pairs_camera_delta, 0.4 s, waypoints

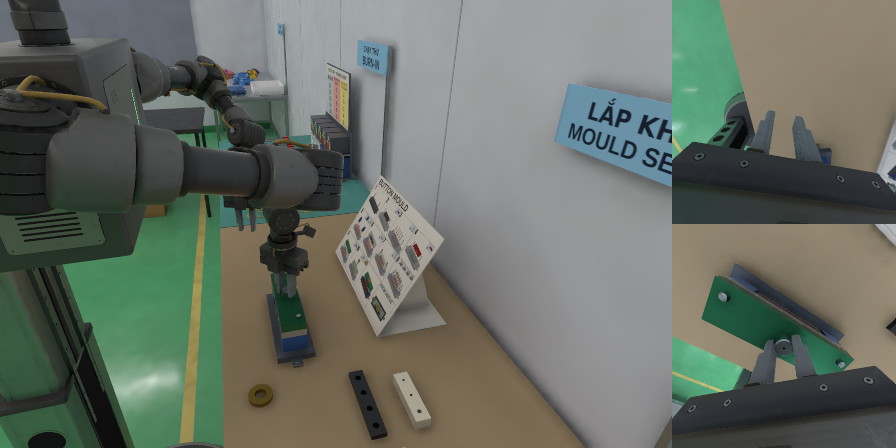R -124 163 1012, 0 88 47, 86 24 -45, 23. L -272 9 1248, 0 89 46, 100 4 -8, 26. Base. Camera 728, 0 -89 -46

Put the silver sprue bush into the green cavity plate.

R: position x=+0 y=+5 z=+2 grip=-12 | L: position x=+0 y=+0 z=+0 | base forward=+0 left=+0 turn_left=+0.0
